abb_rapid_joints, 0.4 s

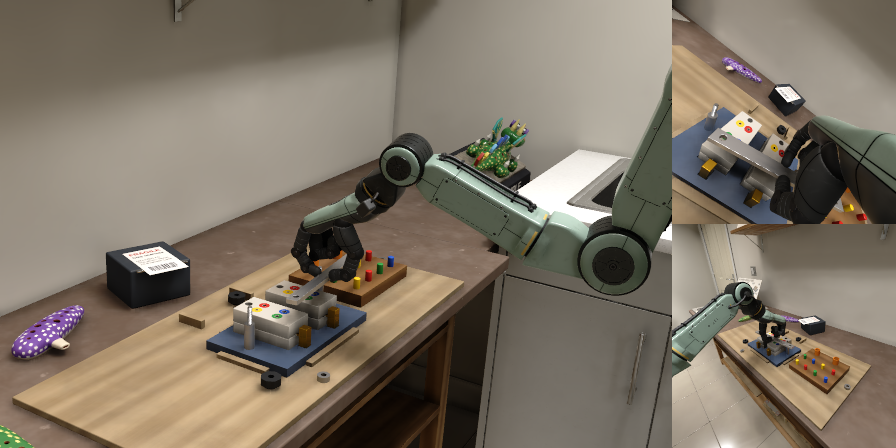R joints -29 8 105 -8 -76 11, 565 266 903, 1 0 -100, 95 30 1, 5, tips 22 38 128, 26 71 131, 8 54 76, -14 51 68. Torso joints 713. Base. Camera -459 1140 1477, 71 -62 -33, -64 -76 5
MoveAbsJ [-29.5,8.4,104.9,-7.6,-76.3,11.5], vmax, fine, tool0;
g_MoveTo 5.4;
Set_thumb [22.0,37.9,128.5];
Set_index [25.8,71.2,131.0];
Set_middle [8.2,53.5,75.8];
Set_ring [-13.7,50.9,67.8];
Set_torso [713.2];
Set_base [0.0,0.0,0.0];

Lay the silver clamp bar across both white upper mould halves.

MoveAbsJ [-35.0,15.4,97.4,-11.6,-76.0,17.8], vmax, fine, tool0;
g_MoveTo 0.0;
Set_thumb [24.0,49.1,123.4];
Set_index [26.2,59.2,124.7];
Set_middle [8.2,54.3,75.9];
Set_ring [-13.7,51.6,67.1];
